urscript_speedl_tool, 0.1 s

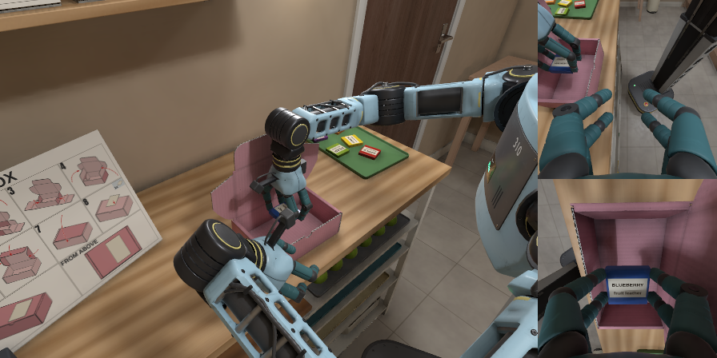R 43 559 600, 2 100 1, -62 1 79, 53, tips 19 -34 131, 19 35 131, -19 35 131, -19 -34 131. L 49 494 386, 54 70 46, 65 0 -76, 40, tips 19 28 131, 19 -28 131, -19 -28 131, -19 28 131. Base. Camera 659, 0 61 79, 100 -1 0

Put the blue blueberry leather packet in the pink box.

speedl(in_tool([0.005, -0.001, 0.166, 0.00, 0.00, 0.00]), a=5) # right
rq_move(168) # right
set_thumb([0.000, 0.000, 0.000]) # right
set_index([0.000, 0.000, 0.000]) # right
set_middle([0.000, 0.000, 0.000]) # right
set_ring([0.000, 0.000, 0.000]) # right
speedl(in_tool([0.003, 0.000, 0.002, 0.00, 0.00, 0.00]), a=5) # left
rq_move(164) # left
set_thumb([0.000, 0.000, 0.000]) # left
set_index([0.000, 0.000, 0.000]) # left
set_middle([0.000, 0.000, 0.000]) # left
set_ring([0.000, 0.000, 0.000]) # left
set_base([0.000, 0.000, 0.00])
